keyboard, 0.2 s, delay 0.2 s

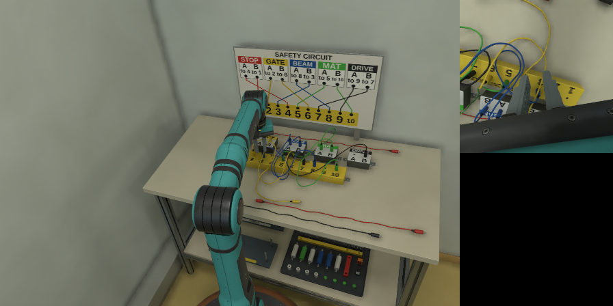R -6 978 1125, 1 100 -6, -99 1 -12, 21. Base. Camera 1150, -9 66 75, 99 14 0

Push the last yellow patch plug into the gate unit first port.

> d8 s21 i6 e14 l2
